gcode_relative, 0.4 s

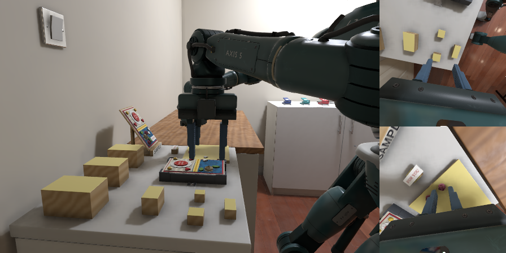R 521 -235 38, 0 0 -100, -51 -86 0, 28. L 449 213 138, 0 0 -100, -100 1 0, 50. Base. Camera 426 710 291, 11 -97 -19, -99 -12 0

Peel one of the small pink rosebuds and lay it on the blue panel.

T1 G91 G1 X0.1 Y1.0 Z-11.3 A-0.5 B0.0 C0.0 S27.6
